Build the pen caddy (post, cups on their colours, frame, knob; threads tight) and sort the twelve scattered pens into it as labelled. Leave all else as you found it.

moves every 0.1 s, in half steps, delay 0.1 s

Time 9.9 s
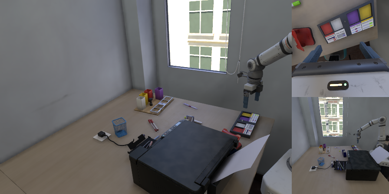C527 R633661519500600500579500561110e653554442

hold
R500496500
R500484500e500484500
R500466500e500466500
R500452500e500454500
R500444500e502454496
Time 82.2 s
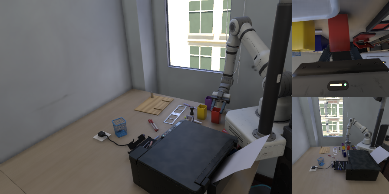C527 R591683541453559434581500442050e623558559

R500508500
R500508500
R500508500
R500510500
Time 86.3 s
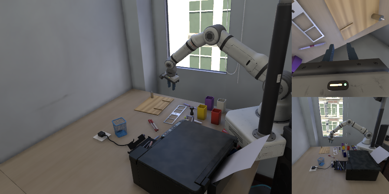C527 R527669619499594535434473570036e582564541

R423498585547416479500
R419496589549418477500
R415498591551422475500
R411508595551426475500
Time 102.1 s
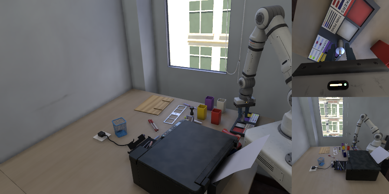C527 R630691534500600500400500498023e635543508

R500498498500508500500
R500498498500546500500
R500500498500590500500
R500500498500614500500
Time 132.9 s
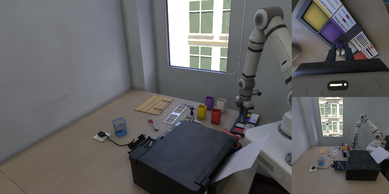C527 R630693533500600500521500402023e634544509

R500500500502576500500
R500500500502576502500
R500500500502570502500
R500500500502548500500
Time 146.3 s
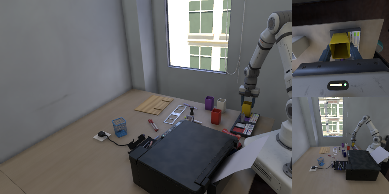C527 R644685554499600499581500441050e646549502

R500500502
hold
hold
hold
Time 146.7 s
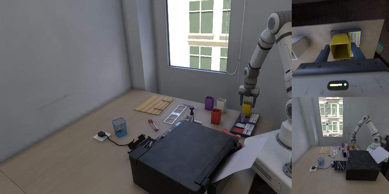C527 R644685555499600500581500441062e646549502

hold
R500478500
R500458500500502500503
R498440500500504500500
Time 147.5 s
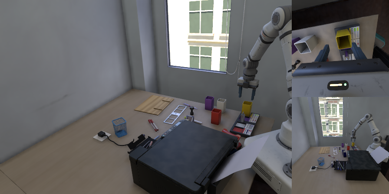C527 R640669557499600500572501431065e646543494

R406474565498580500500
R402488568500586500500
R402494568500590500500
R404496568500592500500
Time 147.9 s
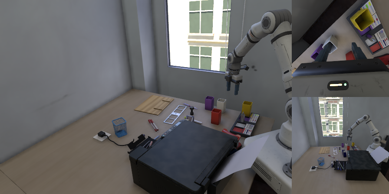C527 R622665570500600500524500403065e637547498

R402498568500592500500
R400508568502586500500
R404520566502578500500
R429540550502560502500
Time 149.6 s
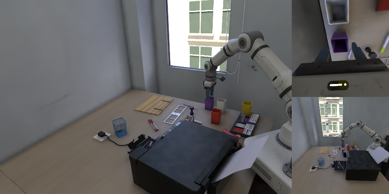C527 R594682590500600500442500419065e620571517

R500526500
R500514500
hold
hold
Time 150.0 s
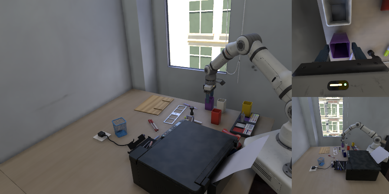C527 R594688590500600500442500419065e619574519

R500498498500500500481
hold
hold
hold
hold
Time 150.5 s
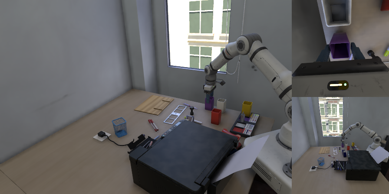C527 R594688590500600500442500419050e619574519

hold
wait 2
R500478500
R500454500500498500500
R500426500500490500500
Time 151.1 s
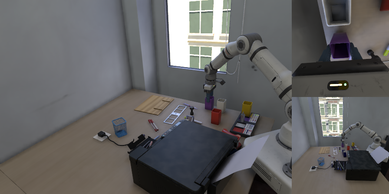C527 R594686590500600500442500419050e620574519

R502410498500478500500
R506394494500464500500
R513386485500450500500
R528392466500440500500
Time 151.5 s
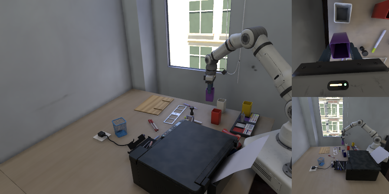C527 R595667590500600500458500409050e622565513

R545406447500436498500
R564434428500432498500
R575460418498428498500
R581484409498428500500
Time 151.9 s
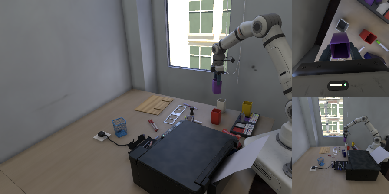C527 R604650578500600501503501400050e628551501

R583496409498428500500
R583502407500430498500
R583504407500432498500
R581510407500436498500
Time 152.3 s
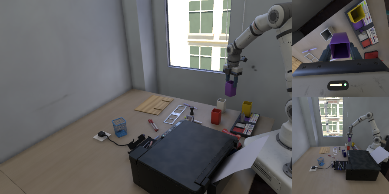C527 R621649560500600501550501414050e637539486

R577522413498442498500
R560540432498454498500
R540556456498468500500
R519562479500482500500
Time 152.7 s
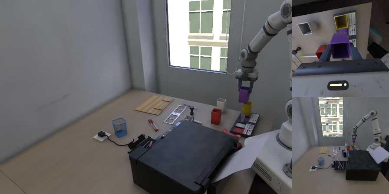C527 R635655544500600500578500438050e644534475

R506560494
R500558500
R500558502
R500558500
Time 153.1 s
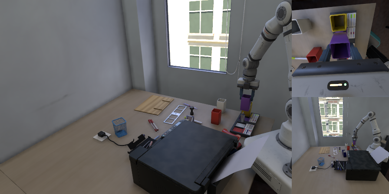C527 R636668542500600500581500442050e644537482

R500556500
R500550500
R500540500
R500522500
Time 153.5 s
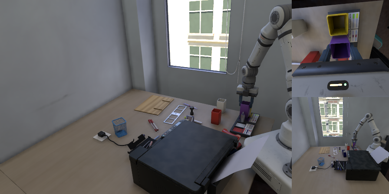C527 R636679542500600500581500442050e642541491

hold
hold
hold
R500502500
R500506500
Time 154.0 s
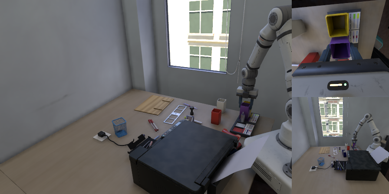C527 R636680542500600500581500442050e642543493

R500508500
R500510500
R500510500
R500510500
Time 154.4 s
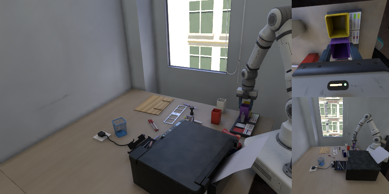C527 R636682542500600500581500442050e642544494

R500510500
R500510500
R500508500
R500508500
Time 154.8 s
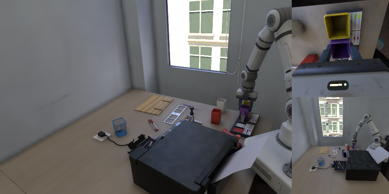C527 R636684542500600500581500442050e642545496

R500500500
hold
hold
hold
hold
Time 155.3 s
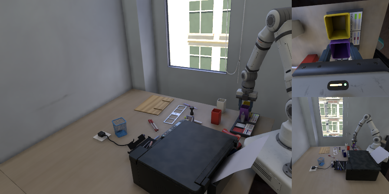C527 R636685542500600500581500442050e642545496

hold
R500498502
R500498504
R500498504
R500500504500500500512
hold
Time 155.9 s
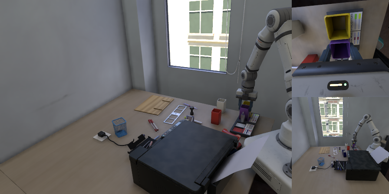C527 R636684543500600499581500441050e642545496

hold
hold
hold
hold
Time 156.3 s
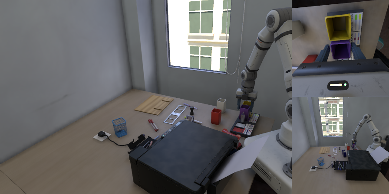C527 R636684543500600500581500442062e642545497

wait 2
R500478500
R500454500500502500503
R498436500502506500500
R494434504500516500500
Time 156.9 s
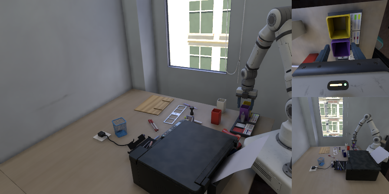C527 R636679543500600500581500441063e642541491

R480438529500540500500
R463444554500568500500
R450460571500588500500
R446476575500598500500
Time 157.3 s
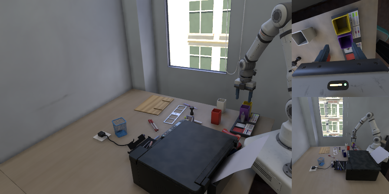C527 R632668549500600500563500422065e641539487

R444488577500602502500
R444494579500602502500
R443504581500600502500
R444516579502596500500
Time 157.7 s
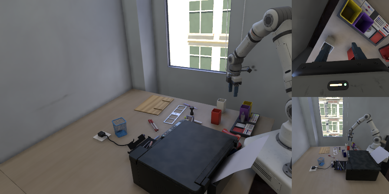C527 R621664564500600500498500400065e636545495

R455536563502580500500
R470552542502558500500
R487552521500532502500
R496542506
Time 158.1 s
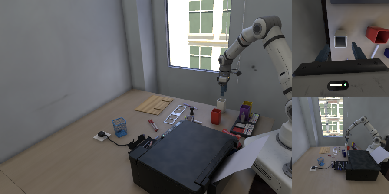C527 R612671577500600500445500416065e631554506

R500522500
hold
hold
hold
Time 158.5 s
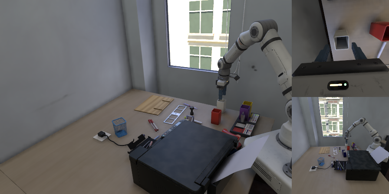C527 R612676578500600500441500419065e630558509

R498516496
R496532494502498498500
R496546496
R498544498500500500500
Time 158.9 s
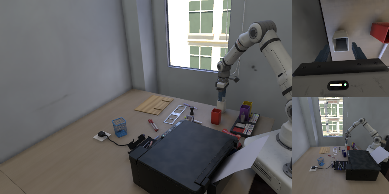C527 R611680577501600501442501419065e629559510

R502538500
R502528500
R500516500
hold
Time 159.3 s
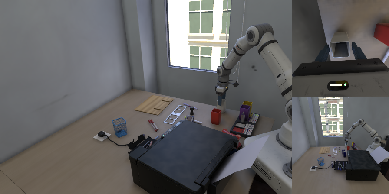C527 R611688577500600500441500419065e628563513

hold
R500498500500500500481
hold
hold
hold
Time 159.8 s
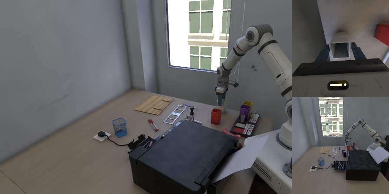C527 R611688578500600500441500419059e628563514

hold
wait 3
R500480498
R500458498500498500500
R502434496500490500500
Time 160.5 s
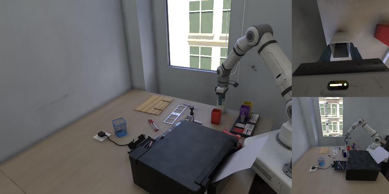C527 R611687577500600500441500419050e628563513

R503424490500478500500
R508414471500460500500
R513410449500444500500
R518416427500430498500
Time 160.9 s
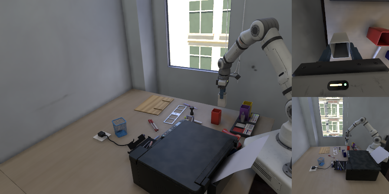C527 R612672575500600500454500411049e630554505

R521432413500422498500
R524454402498418498500
R528472394498416500500
R528488388498414500500
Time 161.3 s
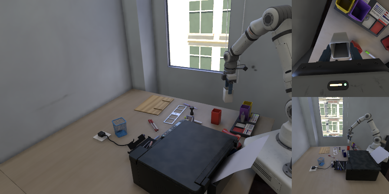C527 R616658559500600501505501400049e635541488

R528498388498416500500
R528506390498422498500
R526516396498430498500
R520538423500444500500
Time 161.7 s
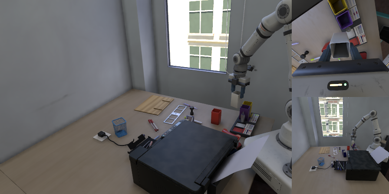C527 R621657536500600501559500419049e639533472

R511558455500458500500
R505566484498478500500
R500560498
R500554500500498500500
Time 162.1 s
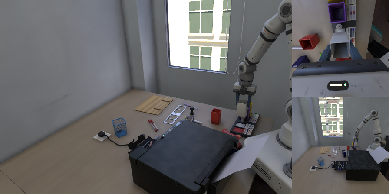C527 R624667525500600500581500441049e639533472

R500552500
R500546500
R500536500
R500520500
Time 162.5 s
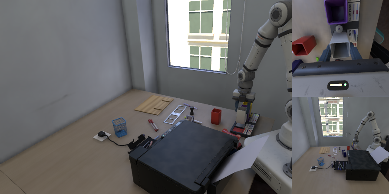C527 R624678525500600500581500442049e636537482

hold
hold
hold
R500502500
R500506500500502500500
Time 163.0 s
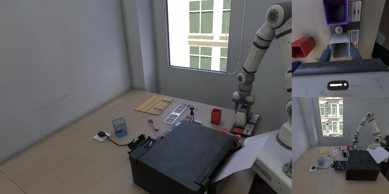C527 R624681525500600500581500442049e636539484

R500510500
R500512500
R500512500
R500512500
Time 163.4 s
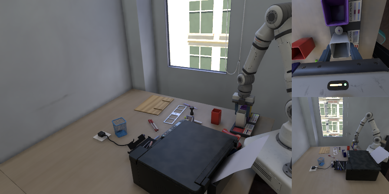C527 R624682525500600500581500441049e635540486

R500512500
R500512500
R500500500
hold
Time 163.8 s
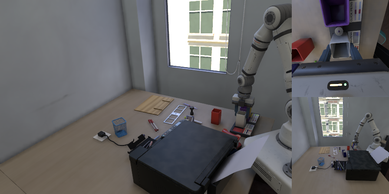C527 R624684525500600500581500441050e634541488

hold
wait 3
R500498502
R498498504
hold
